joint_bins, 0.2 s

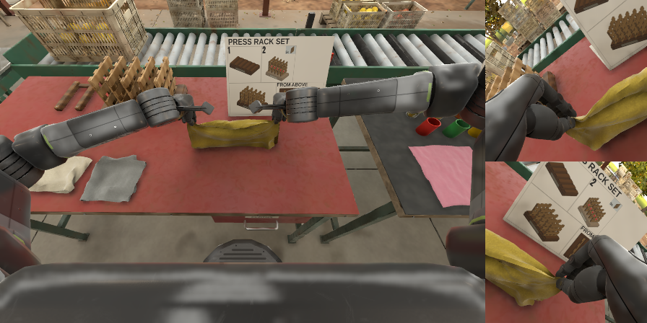R joints 98 35 -115 110 38 -63 95, 524 -114 954, 15 0 -99, 99 2 15, 0, tips 16 40 124, 22 52 126, 4 49 125, -13 47 122, -28 49 110. L joints 66 47 -76 113 30 -74 71, 517 172 953, 16 0 -99, -99 -2 -16, 0, tips 13 -40 125, 21 -50 126, 4 -52 126, -12 -47 122, -28 -49 109. Torso joints 338. Base. Head 0 57. Camera 68 0 1415, 53 0 -85, 0 -100 0

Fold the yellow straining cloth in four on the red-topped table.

122 131 125 140 111 120 141 0 128 128 128 128 128 128 128 128 128 128 128 128 128 128 128 120 133 124 141 112 125 138 0 128 128 128 128 128 128 128 128 128 128 128 128 128 128 128 128 128 128 128 128 128
